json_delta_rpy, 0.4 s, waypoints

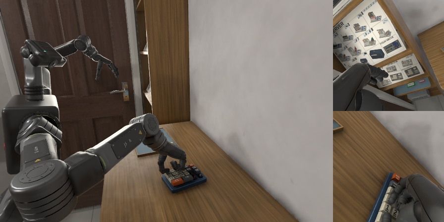R 430 -404 28, -6 1 -100, 99 -10 -6, 8, tips 17 30 107, 18 62 106, 6 44 73, -9 41 65, -22 40 58. L 404 274 310, 0 0 -100, -100 0 0, 96, tips 15 12 123, 21 -106 124, 4 -106 125, -13 -107 122, -28 -104 102. Base. Camera 118 -959 451, 46 84 -29, 87 -49 -5

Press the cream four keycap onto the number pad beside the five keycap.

{"right": {"position": {"x": -1.1, "y": 0.8, "z": 3.1}, "rotation": {"roll": 0.0, "pitch": 0.8, "yaw": 0.0}, "grip": 0.10, "thumb": {"thumb_x": -0.2, "thumb_y": -0.1, "thumb_z": 0.2}, "index": {"index_x": -1.0, "index_y": 3.4, "index_z": 4.5}, "middle": {"middle_x": -0.3, "middle_y": 0.5, "middle_z": 0.2}, "ring": {"ring_x": 0.0, "ring_y": 0.0, "ring_z": 0.1}, "little": {"little_x": 0.6, "little_y": -0.4, "little_z": 0.9}}, "left": {"position": {"x": 0.3, "y": -0.2, "z": 0.1}}, "base": {"forward": -0.2, "left": 0.0, "turn_left": 0.0}}
